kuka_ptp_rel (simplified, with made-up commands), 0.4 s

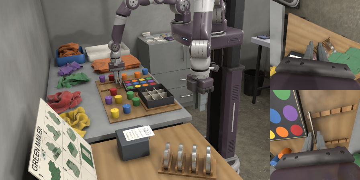R joints -2 66 16 78 1 21 92, 497 -169 37, 0 0 -100, 100 -1 0, 16. L joints 54 55 -2 100 -1 27 -42, 314 543 159, 0 1 -100, -20 98 1, 16. Torso joints 826. Base. Camera 746 1337 634, -21 -89 -40, -96 26 -8

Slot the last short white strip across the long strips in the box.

R: PTP_REL {A1 0.06, A2 0.00, A3 -0.01, A4 0.00, A5 -0.17, A6 0.11, A7 0.10}
R: GRIP(1.2)
